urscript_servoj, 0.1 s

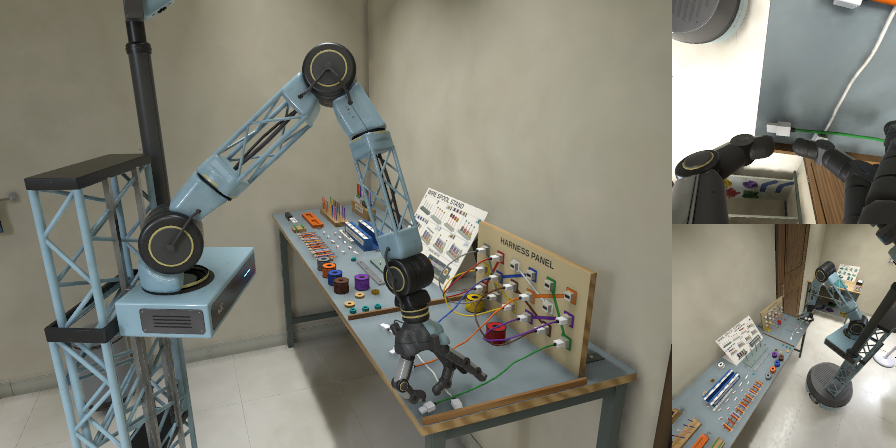R joints -22 44 -26 124 49 9 -77, 629 -54 35, 17 -18 -97, 83 55 4, 21, tips 0 -23 158, 30 124 157, 0 21 160, -30 124 157. Torso joints 565. Base. Camera 555 -997 719, -12 95 -29, 99 11 -4
servoj([-0.3786, 0.7699, -0.4531, 2.1612, 0.8571, 0.1563, -1.3515])
rq_move(221)
set_thumb([0.000, -0.023, 0.158])
set_index([0.030, 0.124, 0.157])
set_middle([0.000, 0.021, 0.160])
set_ring([-0.030, 0.124, 0.157])
set_torso([0.565])
set_base([0.000, 0.000, 0.0000])

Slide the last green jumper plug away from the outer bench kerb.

servoj([-0.3620, 0.8127, -0.4332, 2.1454, 0.9368, 0.1379, -1.3800])
set_middle([0.000, 0.021, 0.161])
set_ring([-0.030, 0.125, 0.157])
set_base([0.000, 0.000, 0.0005])
